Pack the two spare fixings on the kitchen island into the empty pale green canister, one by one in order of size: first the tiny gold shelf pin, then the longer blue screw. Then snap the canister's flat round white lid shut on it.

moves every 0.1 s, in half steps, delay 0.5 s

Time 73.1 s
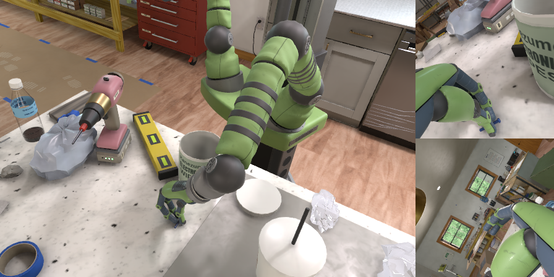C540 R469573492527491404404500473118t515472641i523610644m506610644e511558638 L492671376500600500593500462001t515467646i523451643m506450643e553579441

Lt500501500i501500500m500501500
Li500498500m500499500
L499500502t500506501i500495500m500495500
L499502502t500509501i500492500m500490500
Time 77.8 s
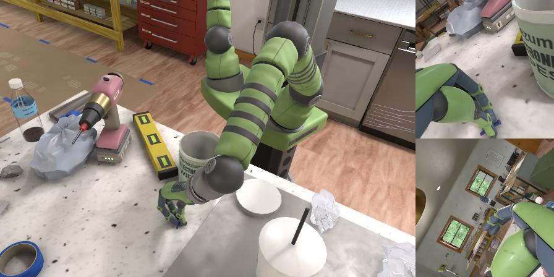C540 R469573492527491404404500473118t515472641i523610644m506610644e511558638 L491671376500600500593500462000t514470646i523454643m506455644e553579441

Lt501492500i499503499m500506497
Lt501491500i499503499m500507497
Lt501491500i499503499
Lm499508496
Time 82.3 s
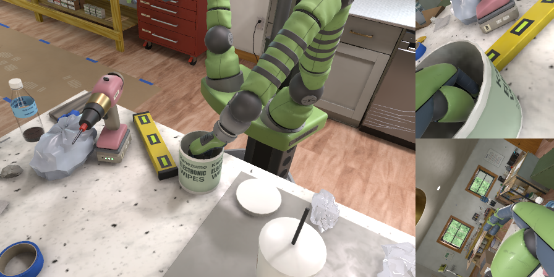C540 R469573492527491404404500473118t515472641i523610644m506610644e510558638 L509669415512599501598488513000t515468646i523455644m506456644e582553467

Lt500501500i500499500m500499500
Lt500502500i500497500m500498500
Lt500502500i500497500m500497500
Lt500503500i500497500m500496500
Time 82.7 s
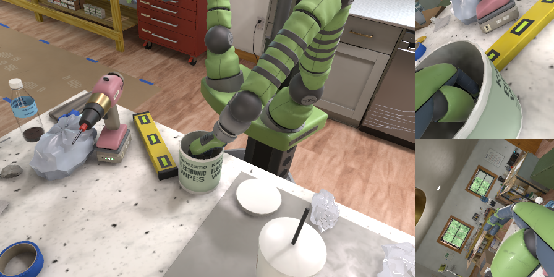C540 R469573492527491404404500473118t515472641i523610644m506610644e510558638 L509669415512599501598488513000t515468646i523455644m506456644e582553467

Lt500509501i500490500m500488500
Lt500513500i500487500m500486499
Lt500508500
Lt500501500
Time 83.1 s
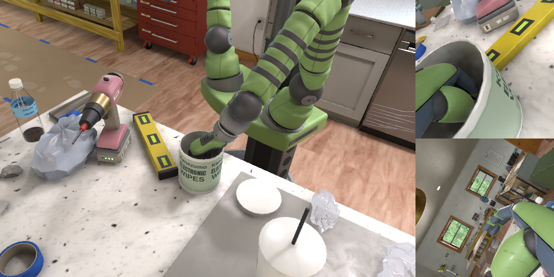C540 R469573492527491404404500473118t515472641i523610644m506610644e510558638 L509669415512599501598488513001t515470646i524454644m506455644e582553467

Lm500499500
Lt500498500
L502486501e498496509
L502466501
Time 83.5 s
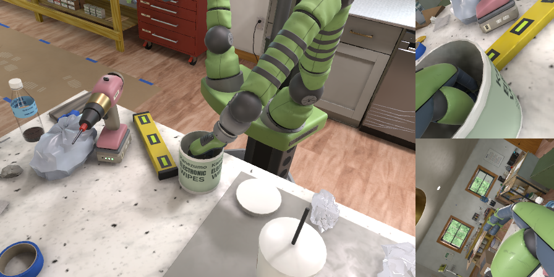C540 R469573492527491404404500473118t515472641i523610644m506610644e510558638 L509669415512599501598488513023t515480647i523442644m506442644e582553466

L502438501
L502412501
L502394501
L502380501
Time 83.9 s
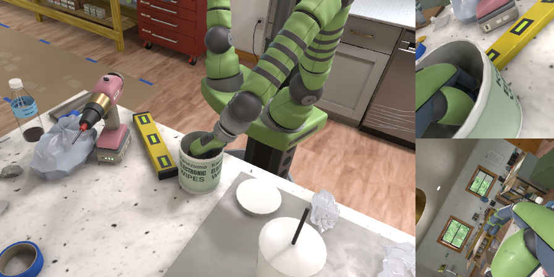C540 R469573492527491404404500473118t515472641i523610644m506610644e510558638 L509669415512599501598488513025t515479647i524439644m506439644e582553467

L504376498
L508376496
L512386494
L516400492
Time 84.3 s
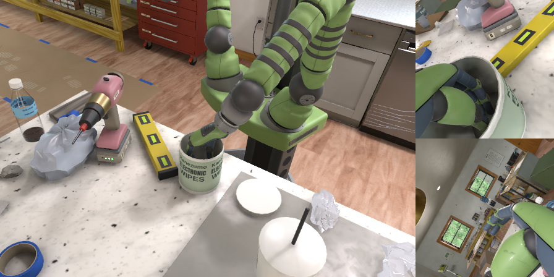C540 R469573492527491404404500473118t515472641i523610644m506610644e510558638 L509659415512599501598488513025t515479647i524439644m506439644e586551470

L515426494
L511458496
L506482499
hold
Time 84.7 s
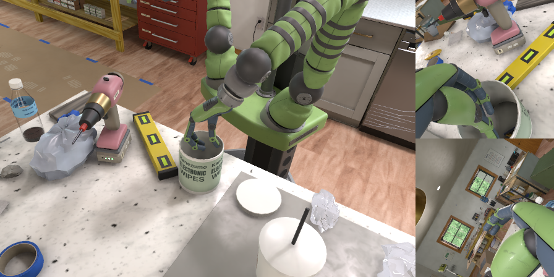C540 R469573492527491404404500473118t515472641i523610644m506610644e510558638 L509636415512599501598488513025t515479647i524439644m506439644e599550472

hold
hold
Lt500502500i500496500m500499500
Lt500518499i501477501m500487502
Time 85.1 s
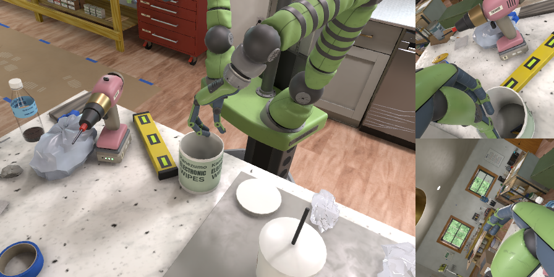C540 R469573492527491404404500473118t515472641i523610644m506610644e510558638 L511627414512599501598488513025t515479647i524439644m506439644e603551471

Lt500544492i501452495m500465499
Lt501555485i499443488m500446492
Lt501548482i498454485m500443483
Lt500531484i499474488
Lt500518489i500487492m500482490
Lm500494496
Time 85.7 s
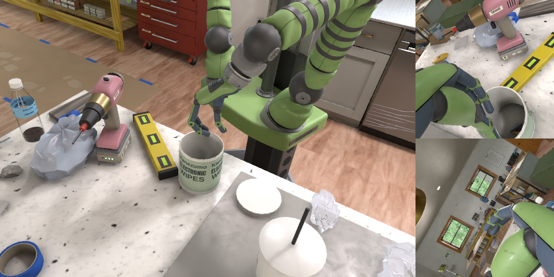C540 R469573492527491404404500473118t515472641i523610644m506610644e510558638 L511627414512599501598488513046t515489646i524425645m506431645e603551471

Lt500504497
L512500497500498500500t500497505i500506506m500506506
L530504488499492502500t500491510i500512510m500512510
L555510475499484504500t500489510i500512510m500512510
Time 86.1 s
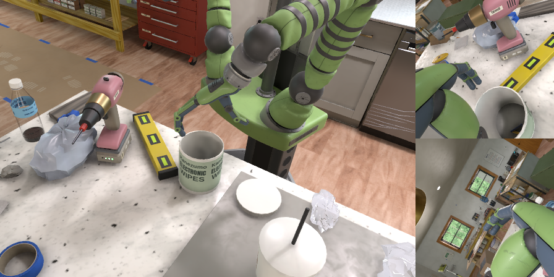C540 R469573492527491404404500473118t515472641i523610644m506610644e510558638 L511627414512599501598488513118t516542629i523371631m506372631e603551471

L578516465498478506500t499495503i500504502m500503501e609536458
L594522457497472508500t499488506i499510503m500506501e628546455
L604532451495468509500t500497501i500501500m500501500
L605542450497466510500t500493504i500507503m500505502
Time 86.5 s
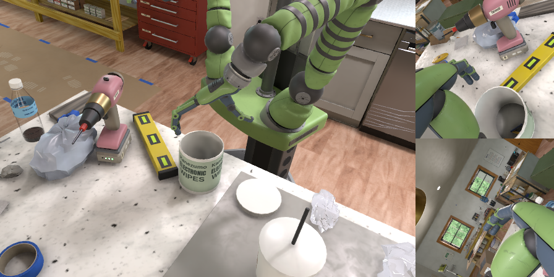C540 R469573492527491404404500473118t515472641i523610644m506610644e510558638 L512627414512599501598488514118t516548627i523369630m506369631e605551470

L602556453497464510500t500485507i500512504m500507502
L592566457495466509500t500477509i499519504m500511502
L578574465495468509500t500509495i500494499m500497500
L562572472495472506500t500505498i501502503m500508505
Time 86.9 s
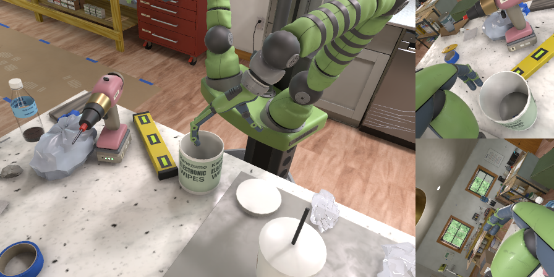C540 R469573492527491404404500473118t515472641i523610644m506610644e510558638 L522630409509600502597490524118t515539635i523379636m506378636e618556465

L545562482498478506500t500508497i501495503m500502505
L530546488498484503500t500504498i500497500m500499501
L516526495t500510495i500489495m500489495
Lm500491495
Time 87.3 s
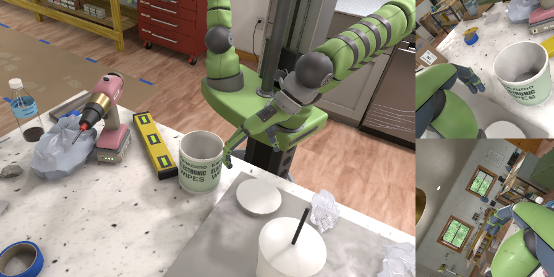C540 R469573492527491404404500473118t515472641i523610644m506610644e510558638 L539638400503600501590497543117t515521643i523393641m506387638e635562464

hold
hold
hold
hold
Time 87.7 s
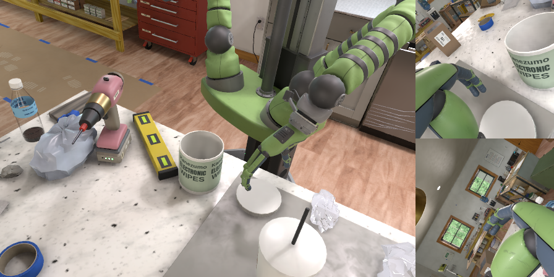C540 R469573492527491404404500473118t515472641i523610644m506610644e510558638 L547649396499600500583501556118t515529640i523388643m506389643e638562467

hold
L497498500
hold
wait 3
L493522502i500501500
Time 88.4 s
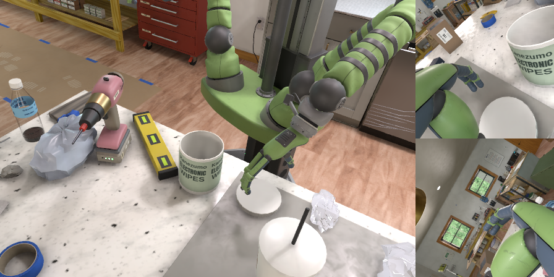C540 R469573492527491404404500473118t515472641i523610644m506610644e510558638 L548651396499600499582501557118t515538635i523380638m506380638e638562467

L487546500t500495502i499505501m500502500
L482572501499500502500t500499500i500502501m500502501e453490476
L483582499t500497502i500503501
L489576501t500489505i500508503m500505502
L497560500t500498501i500499500m500499500
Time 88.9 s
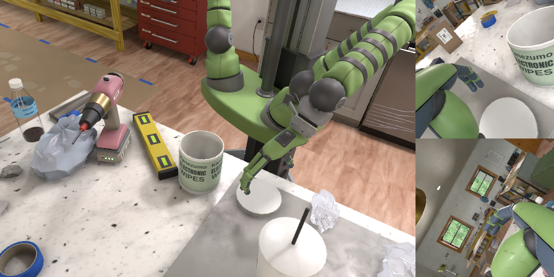C540 R469573492527491404404500473118t515472641i523610644m506610644e510558638 L548651396499600499582501557118t515538635i523380638m506380638e637562467

L500536500t500503498m500499500
hold
hold
hold
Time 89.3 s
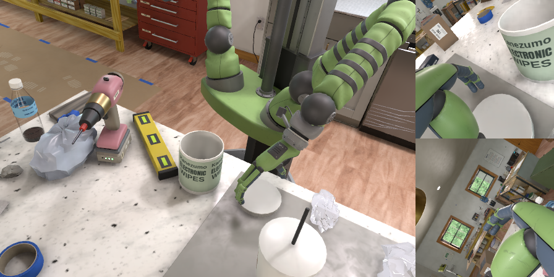C540 R469573492527491404404500473118t515472641i523610644m506610644e511558638 L545664396499600499582502557118t515533638i523385640m506382639e629560463

L500500503
hold
hold
Lt500495503i500504503m500505503
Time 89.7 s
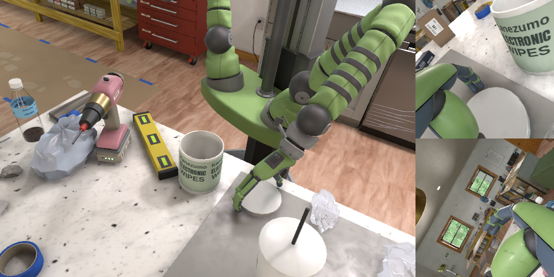C540 R469573492527491404404500473118t515472641i523610644m506610644e510558638 L545668395498600499582502557118t515536636i523382639m506382639e626560461

hold
Lt500497501i500504503m500505503
Lt500495502i500505502m500505502
Lt500494503i500506502m500505502
Lt500497502i500506501m500505501
Lt500497502m500504501
Lt500501499i500501500m500505500
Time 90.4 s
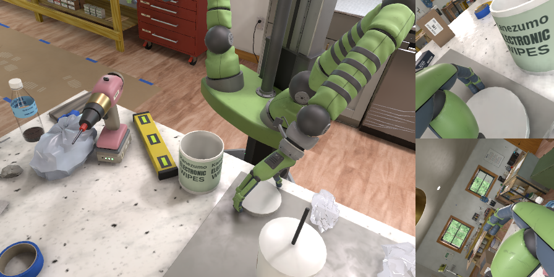C540 R469573492527491404404500473118t515472641i523610644m506610644e510558638 L545669395498600499582502557118t515532639i523385641m506385641e626560461

Lm500506500
Lt500496502i500506502m500502501
Lt500480507i499515502m500506501
Lt500466509i499523502m500510501
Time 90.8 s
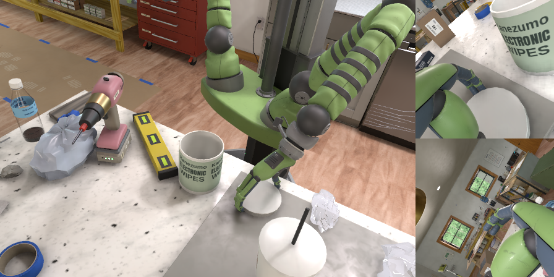C540 R469573492527491404404500473118t515472641i523610644m506610644e510558638 L544668395498600499582502557118t515528641i523390643m506390643e626560461

L502500501t501462508i498525501m500512500
Lt501461508i498527500m500514500
hold
Lm500515500
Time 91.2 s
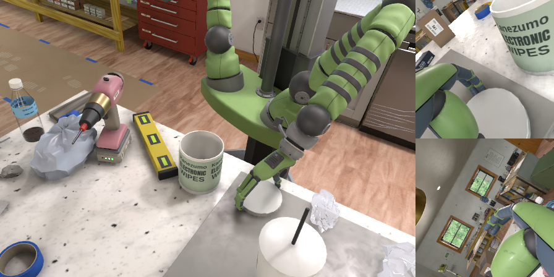C540 R469573492527491404404500473118t515472641i523610644m506610644e510558638 L544668395498600499582502557118t515529640i523393644m506393643e626560461

L502490501i498527501
L500470500
L495442504
L487416507
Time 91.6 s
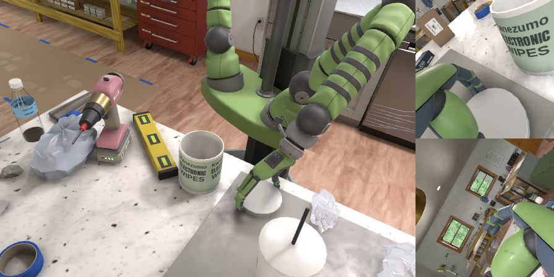C540 R469573492527491404404500473118t515472641i523610644m506610644e510558638 L545668396499600499582502557118t515526642i524394644m506393644e626559461

L477396513500500500500t503463508
L469386517
L461382521501500498500
L452384526
L437396532
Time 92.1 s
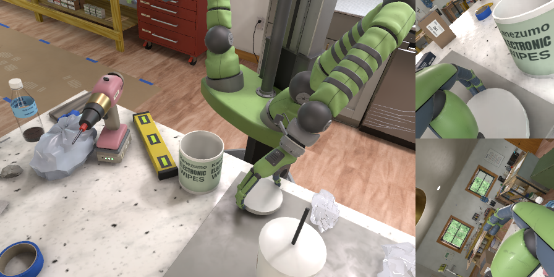C540 R469573492527491404404500473118t515472641i523610644m506610644e510558638 L544663396498600499582502557118t514526642i524394644m506393644e629559464

L422412541
L406434549
L395454553
L393472553501500498500
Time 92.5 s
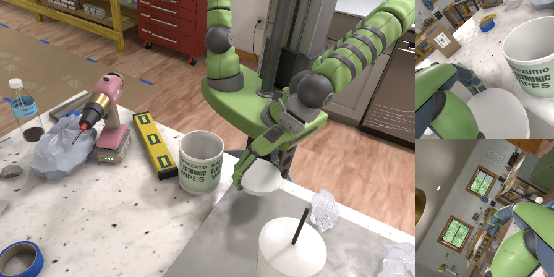C540 R469573492527491404404500473118t515472641i523610644m506610644e510558638 L540647398499600499582502557118t514526642i524394644m506393644e632559467

L398484553t504463508
L412490545
L428494538
L449496526
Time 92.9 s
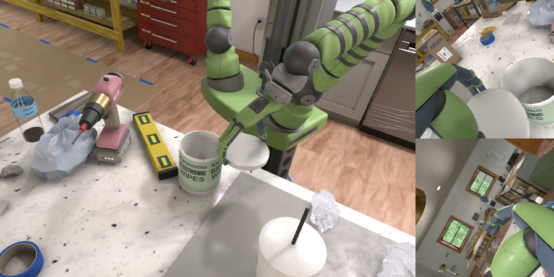C540 R469573492527491404404500473118t515472641i523610644m506610644e510558638 L526631405499600499582501557118t514526642i524394644m506393644e625556469

L472496516
hold
hold
hold
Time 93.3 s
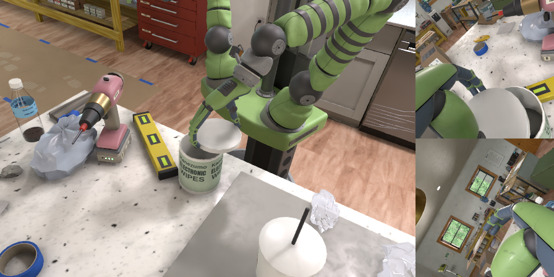C540 R469573492527491404404500473118t515472641i523610644m506610644e510558638 L511628412500600500582500557118t516526642i524394644m506393644e615553469

L502500501
hold
hold
L504500501
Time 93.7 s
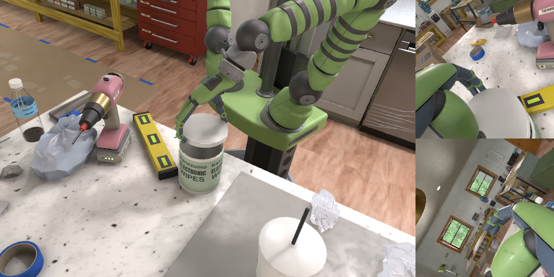C540 R469573492527491404404500473118t515472641i523610644m506610644e510558638 L505628415500600500582500557118t516526642i524394644m506393644e610552469

Lt501463508i497527501
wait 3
L498520499
L497540498
L497552498
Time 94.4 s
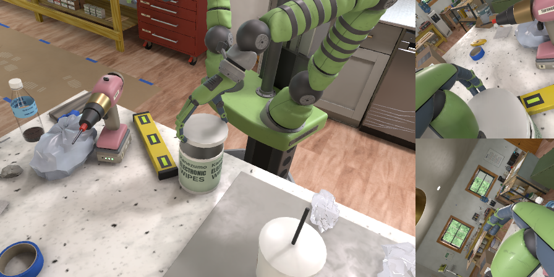C540 R469573492527491404404500473118t515472641i523610644m506610644e510558638 L505628415500600500582500557118t516526642i523394644m506393644e611552469

L498546499
L500534500
L500522500
L502516501
L502512501
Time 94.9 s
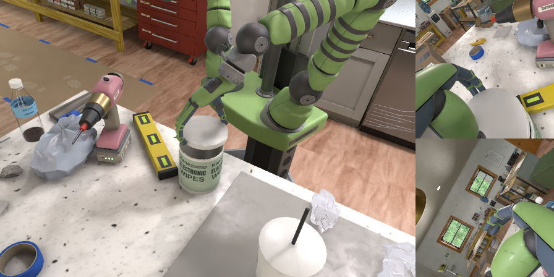C540 R469573492527491404404500473118t515472641i523610644m506610644e510558638 L505631415500600500582500557118t515526642i523394644m506393644e609552469

L502514501
L503518500t501464508
L503524500
L503530500
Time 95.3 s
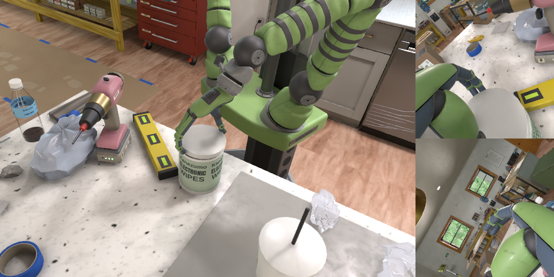C540 R469573492527491404404500473118t515472641i523610644m506610644e510558638 L504638415500600500582500557118t515526642i523394644m506393644e606552469

Lt500462508i499527501
L504528501
hold
hold
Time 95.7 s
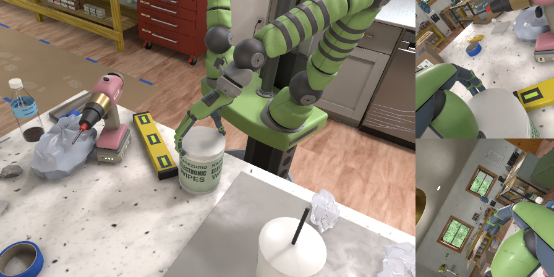C540 R469573492527491404404500473118t515472641i523610644m506610644e510558638 L504639415499600499582501557118t515527641i523394644m505394643e606552469

hold
L506532499
L506536499
L506538499
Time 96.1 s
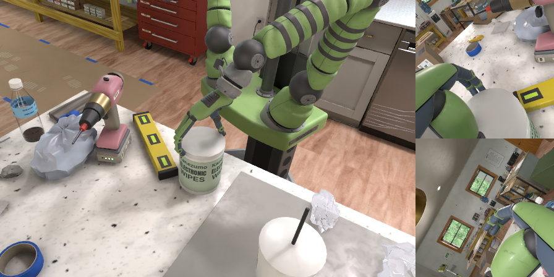C540 R469573493527491404404500473118t515472641i523610644m506610644e510558638 L504639415499600499582501557118t514528641i523395644m506394643e606552469

L506536499
hold
hold
L506518499
L506504499
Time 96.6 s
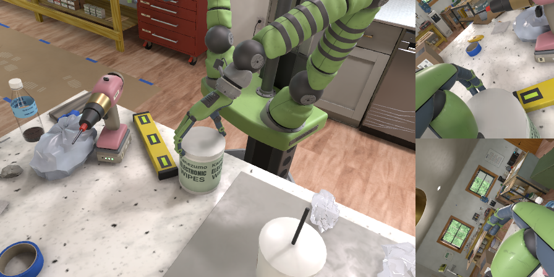C540 R469573493527491404404500473118t515472641i523610644m506610644e510558638 L504639415499600499582501557118t513528641i524395644m506394643e605552469

L506494499
L506488499
L506486499
L503488500
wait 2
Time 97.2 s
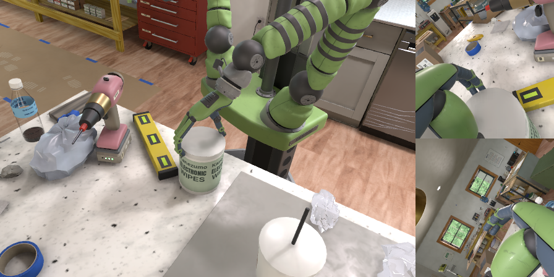C540 R469573492527491404404500473118t515472641i523610644m506610644e510558638 L504639415500600500582500557118t513527641i524395644m506394643e606552469

hold
hold
hold
L502490501
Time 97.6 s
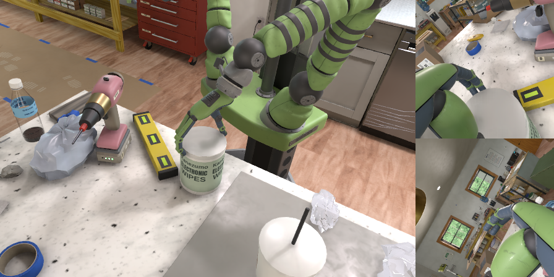C540 R469573492527491404404500473118t515472641i523610644m506610644e511558638 L504638414500600500582500557118t513527641i524395644m506394643e607552469

L502484501
L502484501
hold
L500494503
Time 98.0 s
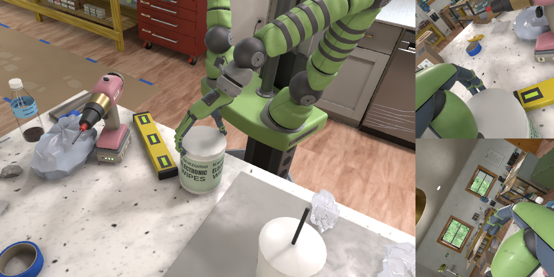C540 R469573492527491404404500473118t515472641i523610644m506610644e510558638 L504638414500600500582500557118t513527641i524395644m506394643e607552469

L500494503
hold
hold
hold
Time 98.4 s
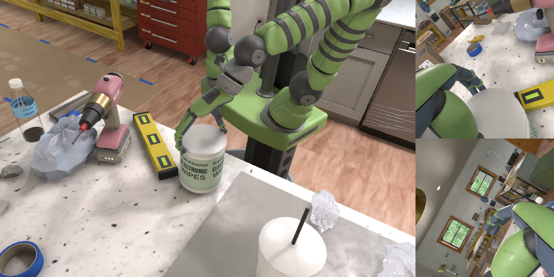C540 R469573492527491404404500473118t515472641i523610644m506610644e510558638 L504636414500600500582500557118t513527641i524395644m506394643e607552469

L502496501
L502494501
hold
hold
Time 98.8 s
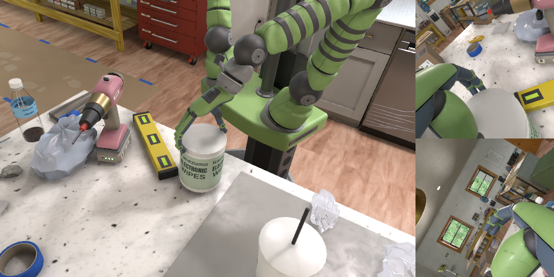C540 R469573492527491404404500473118t515472641i523610644m506610644e510558638 L504636415500600500582500557118t513527641i524395644m506394643e607552469

hold
L500504503t504462508
L500512503
L502516501
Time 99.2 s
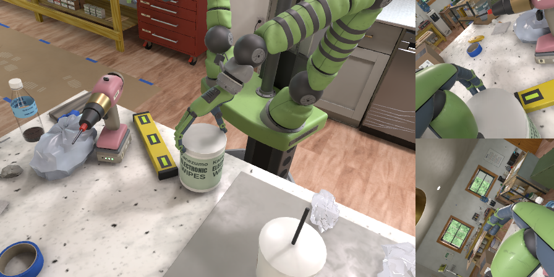C540 R469573492527491404404500473118t515472641i523610644m506610644e510558638 L504636415500600500582500557118t513527641i524395644m506394643e607552469

L502514501
hold
L502502501
Lt501463508
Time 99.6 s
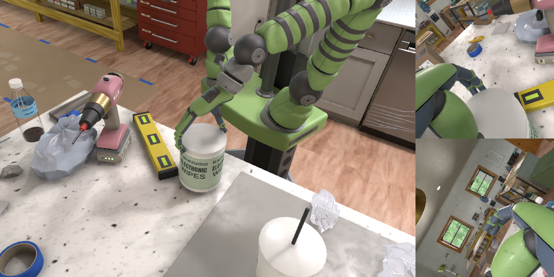C540 R469573492527491404404500473118t515472641i523610644m506610644e510558638 L504636415500600500582500557118t514526641i524394644m506393643e607552469

hold
hold
L502498501
L502500501
